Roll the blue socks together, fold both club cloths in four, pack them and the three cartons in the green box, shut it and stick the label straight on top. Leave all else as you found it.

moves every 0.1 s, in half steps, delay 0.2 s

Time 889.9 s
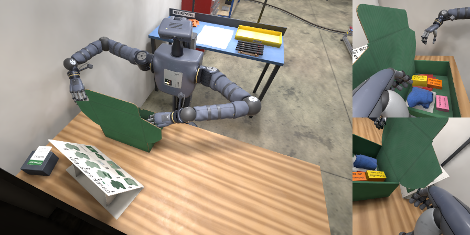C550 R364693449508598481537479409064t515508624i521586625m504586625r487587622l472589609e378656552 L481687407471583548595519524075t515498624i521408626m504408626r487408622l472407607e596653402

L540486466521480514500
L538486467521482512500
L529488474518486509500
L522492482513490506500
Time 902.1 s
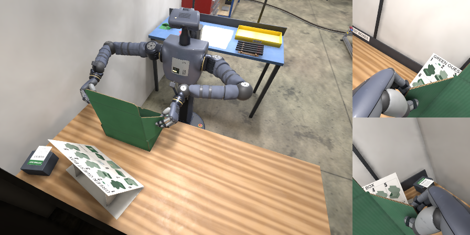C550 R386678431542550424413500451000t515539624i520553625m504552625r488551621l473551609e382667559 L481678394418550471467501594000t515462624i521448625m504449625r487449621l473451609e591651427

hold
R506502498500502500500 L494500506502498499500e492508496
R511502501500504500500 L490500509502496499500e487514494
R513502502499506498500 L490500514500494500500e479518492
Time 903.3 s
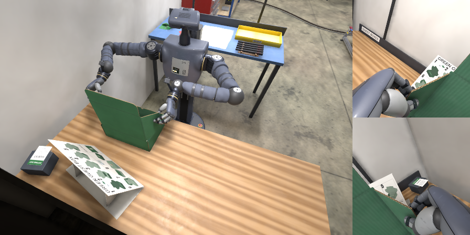C550 R392678433532550419407500463000t516539624i520554625m504552624r488550620l473551609e381668558 L478678399423549460455500589000t516462624i522448626m504449625r487451621l472450609e581659424

R506502498 L495502504501500497500
hold
hold
Rt499510497i500494498m500498499r500501500 Lt500488496i499508497m500502499
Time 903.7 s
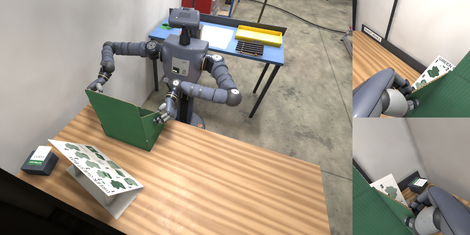C550 R392678433531550419407499464000t516539624i521554625m504552624r488549620l473552609e381667558 L477678399423550459453500588000t516462624i522448626m504449625r487452621l472450609e579660424

Rt499503499i500498499m500499500r500501500 Lt500496499i500503499m500501500
Rt500499500i500501500m500501500l500501500 Lt500501500i500499500m500499500r500499500l500499500
Rt500498500i500502500m500502500r500502500l500502500 Lt500502500i500498500m500498500r500497500l500497500
Rt500497500i500503500m500504500r500503500l500504500 Lt500503500i500497500m500496500r500496500l500496500
Rt500496500i500504500m500505500r500505500l500505500 Lt500504500i500496500m500495500r500495500l500495500
Rt500488500i500513500m500512500r500517501l499515501 L498500501500502500500t500511500i500486500m500485500r500484501l500485500
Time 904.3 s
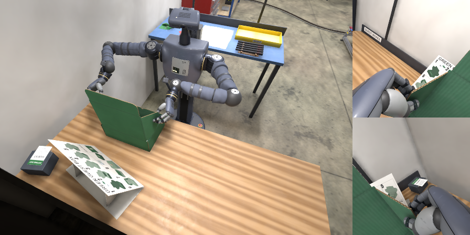C550 R393678433531550419407500464003t516537624i521557625m504554624r488552620l473554609e381667558 L477678400423550460454500589003t516464625i522445626m504447625r487449621l472448609e579659424

Rt500480500i500523499m500525500r500520501l499523501 Lt499518500i500474499m500478500r500476501l500481501
Rt500479501i499524499m501530499r500524501l499521501 Lt499522500i500470497m501474499l499477501
Rt499485500i500518499m501524498l500513500 Lt499515500i499481498m501480498r500487500l500486500
Ri500505500m500508500r500512500l501509499 L501502502i499496499m500490499r500489499l499489500
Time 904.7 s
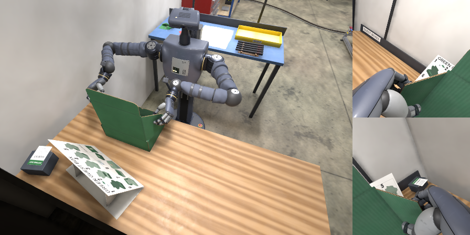C550 R393678433531550419407500464035t516523624i521573625m504572625r488569621l472572610e381667558 L477678400423550460454500589034t515477625i522426626m504429625r487430622l472432610e579659424

Ri501499501m500497501l501505499 Li499504501m499499501l501492499
Rt500499500m500494502r500502500l501504499 Li500505501l501496500
Rl501502500 L500500500m500503501r500499500l501498499
Ri500499500m500498500l500501500 Ll501499500
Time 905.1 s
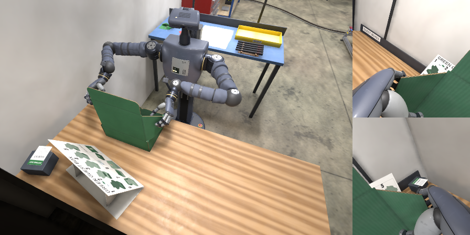C550 R393678433531550419407500464056t515512624i521583625m504584625r488584622l472584609e381667558 L477678400423550460454500589057t515488625i521417625m504416625r487417621l472416609e579660424

Lm500501500r500501500
Rl500499500
Ll500501500
hold
Ri500499500
R504500505 L502500506
R506500511500498500500 L502500512e499516498
R509498516 L504498518500502500500e499522498
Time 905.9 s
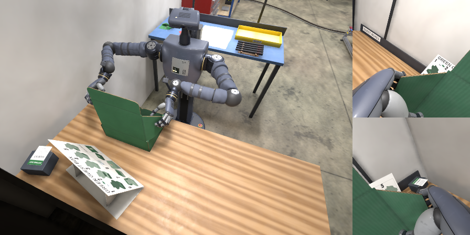C550 R393678433531550419407500464055t515512624i521582625m504582625r488583622l473585609e381667558 L477678400423550460454500589055t515489625i521418625m504418625r487417621l473415609e579660424

R514500518500496500500 L503498522500504500500e502514499
R518500515500496500500r500499500 L499500523500504500500e498508501
R521498512500494500500 L493498523500506500500
R524500509500494500500i500501500 L486500523500506500500r501501501
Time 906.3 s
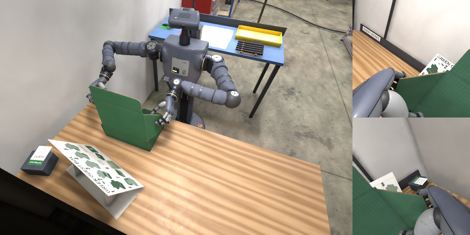C550 R395678436533550420408500462055t515512624i521581625m504582625r488583622l473585609e382666561 L477678404422550462456500590055t515489625i521418625m504418625r487417621l473415609e579663424

R525500507500494500500 L486502521500506500500
R524500503500494500500i500499500m499499501 L483500520500506500500
R525500500500494500500 L481500519500506500500
R527500500500494500500i500497500 L480500517500506500500i500503501r500500499
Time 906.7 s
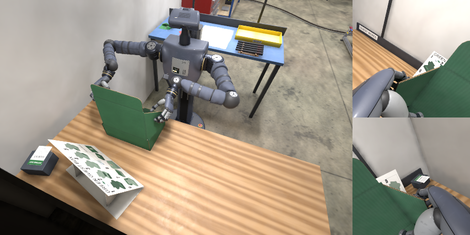C550 R400678438536550421409499458057t515512624i521584625m504583625r488582622l473584609e382666563 L475678409421550465460500592057t515489625i521416625m504417625r488418622l473415609e577664423

R528500497500492500500i500496500m500499500 L480500515500506500500m500501500
R527500493 L477500514500506500500i500505500
R527500491500494500500i500495500 L476500510500506500500i500506500e482492497
R526500489500494500500i500494501 L475500508500506500500
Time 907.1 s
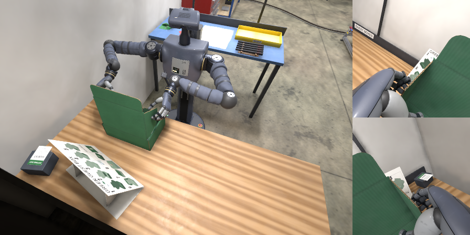C550 R405678438539550423411499454056t515512624i521585625m503582626r488582622l473584609e382666561 L471678412419550468463500593057t515489625i521415626m504418625r488418621l473415609e573664423

R526500489 L475500508i500505500
R525500486i500494500 L475500506500504500500
R522500484500496500500i501493500 L474500504i500506499
R519500488 L478500503i501506499
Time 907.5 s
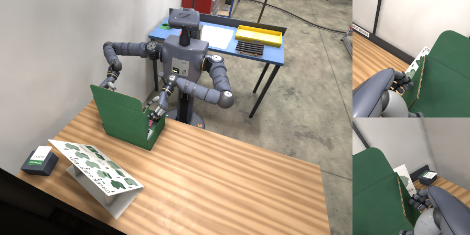C550 R410678436541550424412499453056t515512624i520584626m504582626r488582622l473584609e381668558 L466678414419550470466500594056t515489625i521416626m504418625r488418621l473415609e570663423

R513500489i501495500 L484502501
hold
Ri500498499 L498500501i500502500
Ri500499499 Li500501500
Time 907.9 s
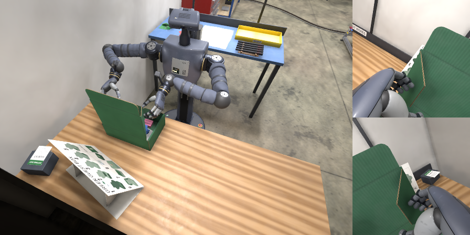C550 R414678434542550424413499451054t515512624i521579626m504582626r488582622l473584609e381670553 L461678415418550471467500594054t515489625i521421625m504418625r488418621l473415609e565664423

Ri500500499
Ri500501500 Li500500501
L502500499i500499501
R495500504i500501500 L508500499
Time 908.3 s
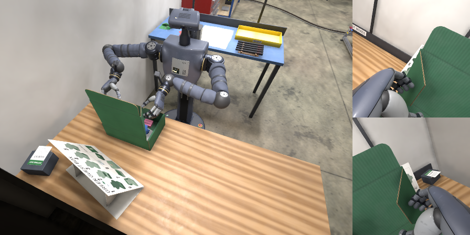C550 R414678434542550424413499451054t515512624i521579625m504582626r488582622l473584609e381670553 L461678415418550471467500594054t515489625i521420625m504418625r488418621l473415609e565664423

R489502510 L514500498e516514499
R482502514i500501500 L524500496e523524501
R475500514 L530502495i500500499e530522501
R471500514 L532502490e536506501
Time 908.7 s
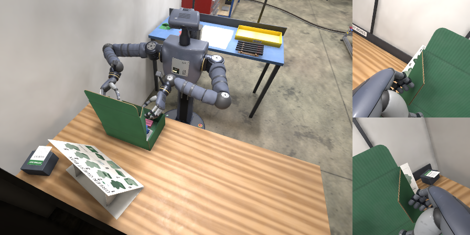C550 R411678436542550424413499451054t515512624i521581625m504582626r488582622l473584609e381668557 L465678414418550471467500594055t515489625i521419626m504418625r488418621l473415609e568666423

R468500512 L532500488e539504502
R467498509i500500501 L529498484i500499500e537502503
R468500506 L528500483e533500504
R473500502 L522502484e528500503
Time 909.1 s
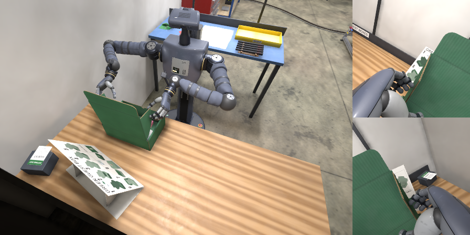C550 R404678438542550424413499451055t515512624i521582625m504582626r488582622l473584609e382665563 L472678412418550471467500594055t515489625i521419625m504418625r488418621l473415609e576667423

R481498500 L515498489
R490500501
L502500499
Ri500500499
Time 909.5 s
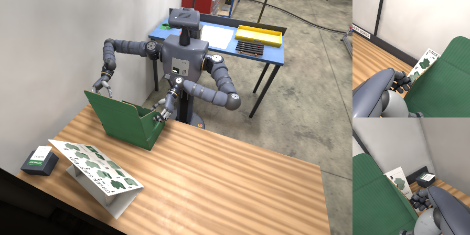C550 R400678438542550424413499451055t515512624i521582626m504582626r488582622l473584609e383665565 L475678409418550471467500594055t515489625i521418625m504418625r488418621l473415609e581667424

hold
hold
R506500500 L497500503
R511500501 L492498507
